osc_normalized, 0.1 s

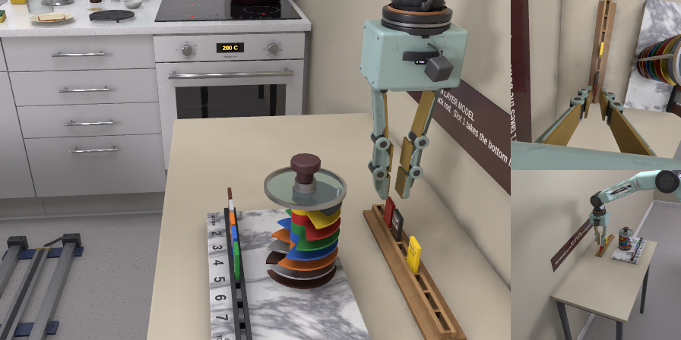R 1019 -78 976, 0 0 -100, -100 -5 0, 20. Base. Camera 779 -788 1377, 3 88 -47, 100 -4 0

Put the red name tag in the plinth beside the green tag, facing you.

[-0.001, -0.001, -0.027, 0.000, 0.000, 0.000, 0.77, 0.000, 0.000, 0.000]
